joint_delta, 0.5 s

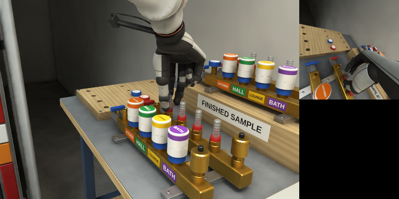R joints 33 16 93 20 65 -93, 625 -220 964, 0 0 -100, 91 41 0, 30, tips 21 40 177, 34 92 178, 9 92 178, -14 57 91, -30 54 82. Torso joints 403. Base. Camera 153 -672 1202, 62 70 -34, 75 -66 2

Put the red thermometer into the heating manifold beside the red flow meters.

R433451501453453683518t500492500i500509500m500509500r500500502l500501503 B500500500
